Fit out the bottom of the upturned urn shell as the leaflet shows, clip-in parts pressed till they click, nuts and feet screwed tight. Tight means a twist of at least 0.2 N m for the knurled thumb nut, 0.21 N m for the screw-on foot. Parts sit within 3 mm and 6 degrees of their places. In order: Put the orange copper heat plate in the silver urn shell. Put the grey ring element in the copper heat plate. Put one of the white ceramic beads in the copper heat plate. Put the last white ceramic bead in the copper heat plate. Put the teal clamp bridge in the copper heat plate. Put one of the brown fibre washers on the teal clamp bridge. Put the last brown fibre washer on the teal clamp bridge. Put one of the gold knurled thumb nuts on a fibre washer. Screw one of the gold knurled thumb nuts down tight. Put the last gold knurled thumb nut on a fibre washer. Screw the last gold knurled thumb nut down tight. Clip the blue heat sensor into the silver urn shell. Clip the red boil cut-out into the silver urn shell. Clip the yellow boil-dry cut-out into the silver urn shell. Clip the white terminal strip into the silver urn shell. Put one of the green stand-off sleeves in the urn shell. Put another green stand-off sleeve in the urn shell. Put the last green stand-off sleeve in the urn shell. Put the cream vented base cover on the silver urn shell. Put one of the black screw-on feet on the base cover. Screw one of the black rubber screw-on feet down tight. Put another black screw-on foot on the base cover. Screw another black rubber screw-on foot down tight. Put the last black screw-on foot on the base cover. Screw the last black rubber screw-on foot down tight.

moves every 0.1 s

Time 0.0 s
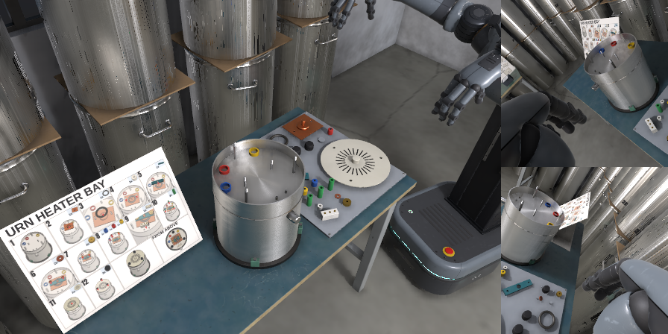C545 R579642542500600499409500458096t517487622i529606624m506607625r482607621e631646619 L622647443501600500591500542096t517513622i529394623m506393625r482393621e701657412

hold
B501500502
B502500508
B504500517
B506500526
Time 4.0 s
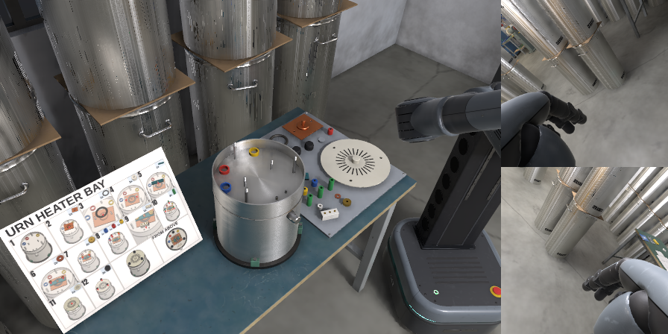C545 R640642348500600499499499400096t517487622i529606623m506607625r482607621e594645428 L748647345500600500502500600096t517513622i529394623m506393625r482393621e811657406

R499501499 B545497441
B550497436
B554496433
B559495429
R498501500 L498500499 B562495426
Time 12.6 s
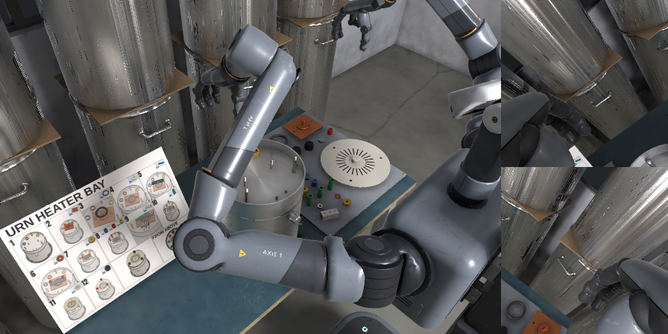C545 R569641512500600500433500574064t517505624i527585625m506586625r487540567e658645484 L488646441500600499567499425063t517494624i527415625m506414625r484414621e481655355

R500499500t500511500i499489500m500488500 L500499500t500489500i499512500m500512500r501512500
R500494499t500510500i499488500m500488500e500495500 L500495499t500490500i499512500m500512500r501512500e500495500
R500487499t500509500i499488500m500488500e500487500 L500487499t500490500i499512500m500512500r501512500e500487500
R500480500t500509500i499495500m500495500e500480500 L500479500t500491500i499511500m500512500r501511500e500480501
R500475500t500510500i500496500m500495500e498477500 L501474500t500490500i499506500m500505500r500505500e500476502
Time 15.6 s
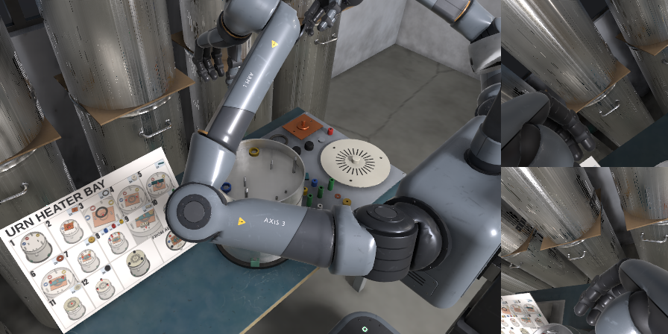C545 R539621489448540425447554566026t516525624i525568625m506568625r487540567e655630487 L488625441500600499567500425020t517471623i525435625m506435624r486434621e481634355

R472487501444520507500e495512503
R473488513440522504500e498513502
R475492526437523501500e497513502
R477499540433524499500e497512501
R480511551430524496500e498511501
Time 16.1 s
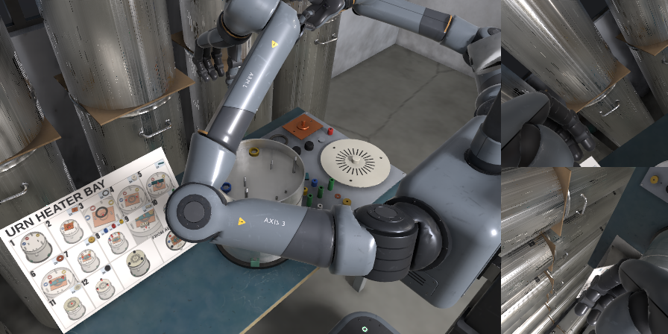C545 R524614503418459460459591490027t516525624i525568625m506568625r487540567e652636488 L488625441500600499567500425020t517471623i525435625m506435624r486434621e481634355

R484524560427525494500e498514501 Le500500500
R489538565426525494500e499514501
R494554566427525494500e498515501
R499565562428525494500e498513500
R504576555429526494500e498511500
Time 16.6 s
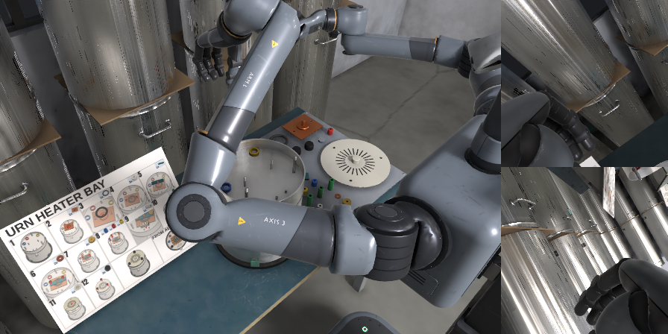C545 R520642541419483556442522422027t516525624i525568625m506568625r487540567e650643488 L488625441500600499567500425020t517471623i525435625m506435624r486434621e480633355

R511583548431527494500e498509500
R518585540434530494500
R524578533439533494500
R528567524447533494500
R529553515456531494500
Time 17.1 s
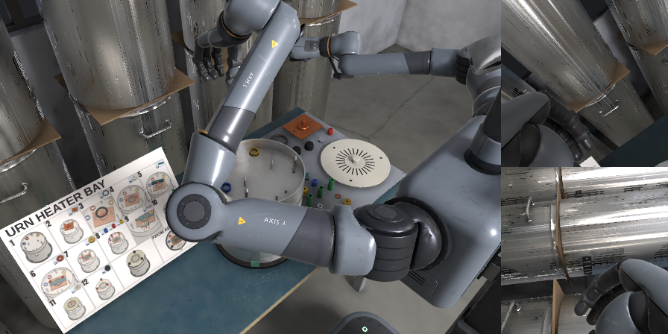C545 R534687560461567563409463482027t516525624i525568625m506568625r487540567e649647488 L488625441500600499567500425020t517471623i525435625m506435624r486434621e481634355

R528544507463528494500
R527538501467526494500
R525533497471524494500
R523528493474521494500
R521525491477519494500
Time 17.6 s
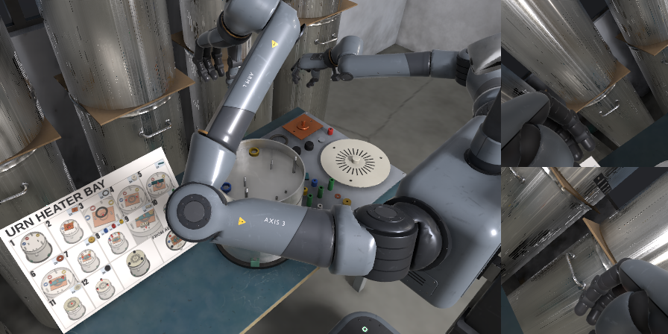C545 R549707557490597524412480542027t516525624i525568625m506568625r487540567e650648488 L488625441500600499567500425020t517471623i525435625m506435624r486434621e481634355

R518520490481516495500
R514516490485513495500
R511512492488511496500
R508508493491508497500
R505505496495504498500
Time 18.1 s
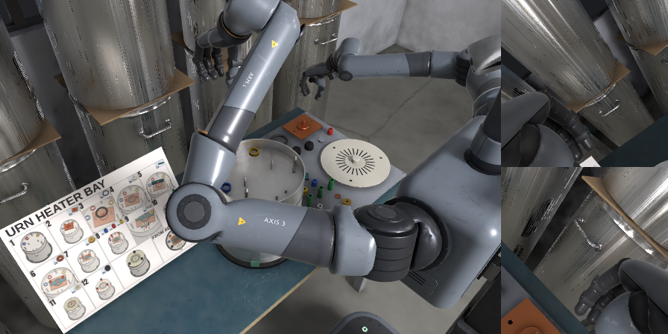C545 R555715552499600501422499563027t516525624i525568625m506568625r487540567e650649488 L488625441500600499567500425020t517471623i525435625m506435624r486434621e481634355

R502502498498502499500
R501500499
hold
hold
R500501500 L500501499
R500507500 L497503496501503500500
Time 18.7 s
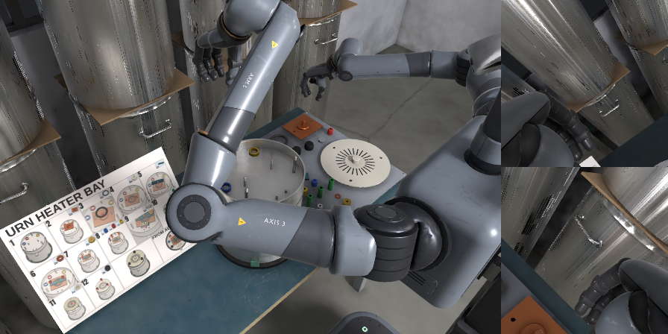C545 R556716552500600500423500564027t516525624i525568625m506568625r487540567e650649488 L487625441500600500566500425020t517471623i525435625m506435624r486434621e480634355

R500516500 L493507492502507500500e498502478
R500525500 L488511487503511500500e498503464
R499530499500499500500 L486514482504515500500e499512458
R500525499 L485515480505517501500e502517458
R500517500 L485516480505517501500e504517461
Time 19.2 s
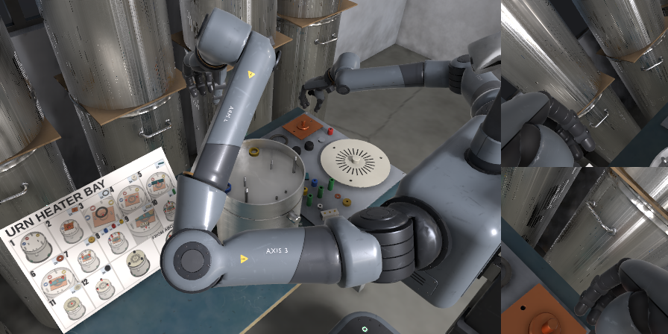C545 R556729551500600500422500563027t516525624i525568625m506568625r487540567e647654488 L480632432500600507545506411020t517471623i525435625m506435624r486434621e480639337

R500508500 L485516480505517500500
R500501501 L484515481505517500500
L484516480505517500500
L484516480505517500500
L484517481505517501500
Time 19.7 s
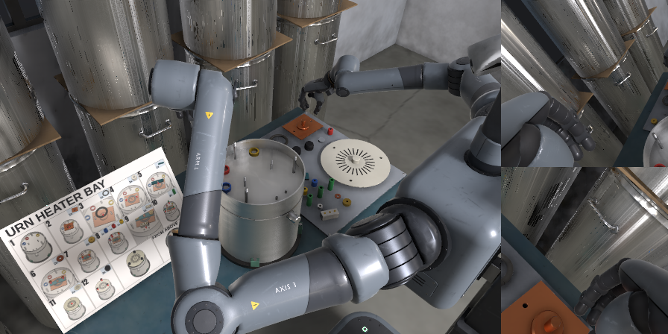C545 R556730552500600500422500563027t516525624i525568625m506568625r487540567e647656488 L471641422504598517514516402020t517471623i525435625m506435624r486434621e484650320

L483517481504517501500
L483516481504517500500
L484516481504517500500
L484516480504517501500
L483516480505517501500
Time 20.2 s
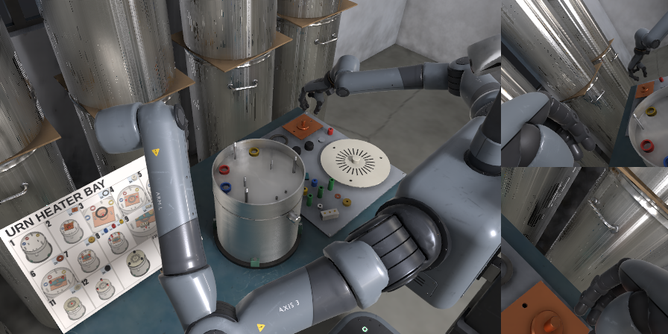C545 R556730552500600500422500563027t516525624i525568625m506568625r487540567e647656488 L462650411509597524481526405020t517471623i525435625m506435624r486434621e488661316

L483516481505517500500
L483516481504517500500
L484516482504516501500
L485514483503515501500
L489510487502511500500
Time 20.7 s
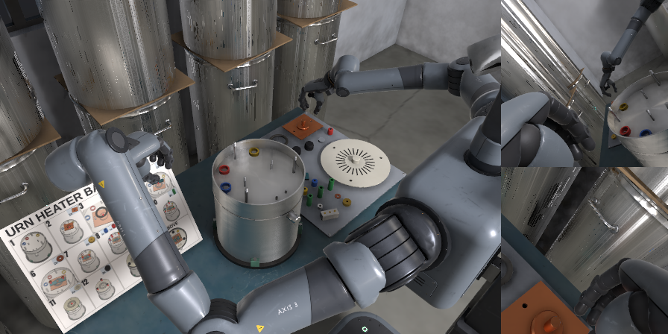C545 R556730552500600500422500563027t516525624i525568625m506568625r487540567e647656488 L454659402517594529454533418020t517471623i525435625m506435624r486434621e488667320

L494506492502507500500
L497503496
L499501499500501500500
hold
hold
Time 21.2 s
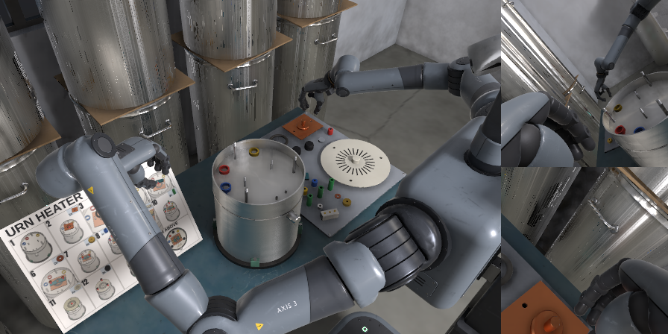C545 R556730552500600500422500563027t516525624i525568625m506568625r487540567e647656488 L452660400519594530450535421020t517471623i525435625m506435624r486434621e488667321

R493506498
R487514497
R485521496
R488524497
R493523498
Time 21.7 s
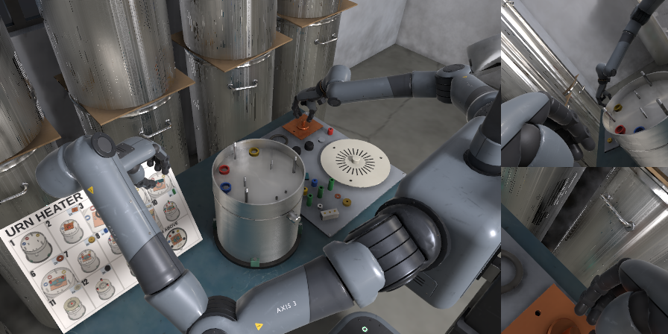C545 R550740550500600500422500563027t516525624i525568625m506568625r487540567e640661487 L452660400518594529450535420020t517471623i525435625m506435624r486434621e488667321

R498518500
R501510500
hold
hold
Rt500505500i500497500m500496500
Rt500507500i499495500m500494500
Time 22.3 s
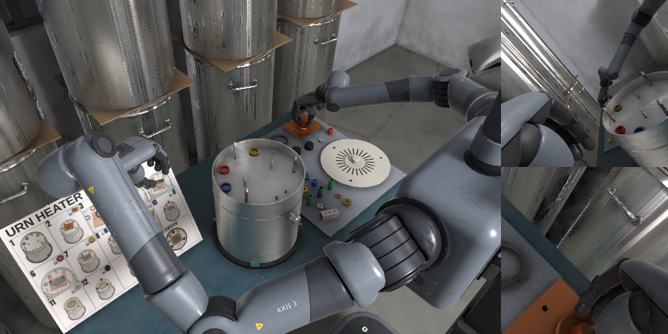C545 R550743550500600500422500563025t516526624i525568625m506568625r487540567e638664487 L452660400518594529450535420020t517471623i525435625m506435624r486434621e488667321

R500500500500501500500i499495500
Rt500506500i499494500m500494500
Rt500501500i499494500m500494500
Ri499494500m500494500
Rt501500499i499494499m500494499
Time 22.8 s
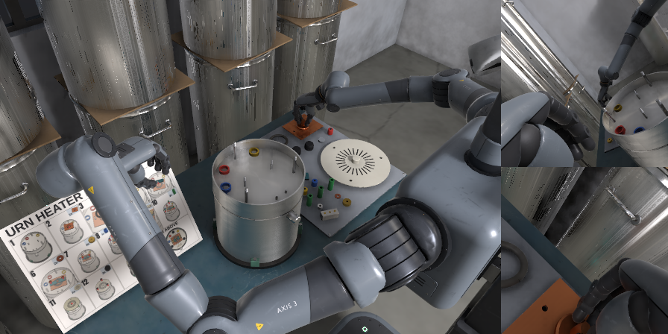C545 R550743550500600500423500564012t516530624i525559625m506558625r487540567e639664487 L453660400518594529450535420020t517471623i525435625m506435624r486434621e488667321

Ri499494499m500494499
Rt500504499i500497500m500499499
Rt501513497i500496499m500496498r500500499
Rt502522494i499493497m500493496r500500497
Rt503527490i499489495m500489494
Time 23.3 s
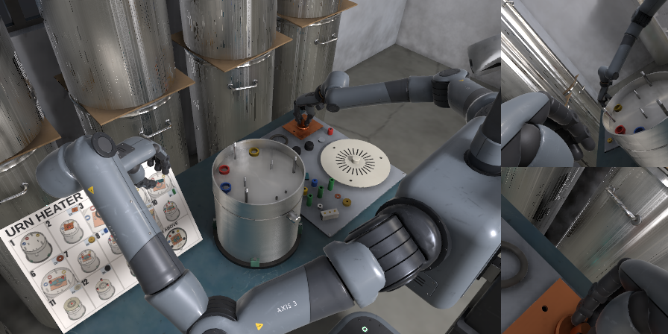C545 R550744550500600500423500564008t516532624i524556625m506556625r487540566e638664487 L453660400518594529450535420020t517471623i525435625m506435624r486434621e488667321

Rt503525491r500500497
Rt503525491i499488495m500488494r500500497
Rr500500497
Rr500500497
hold
R500498501r500500497
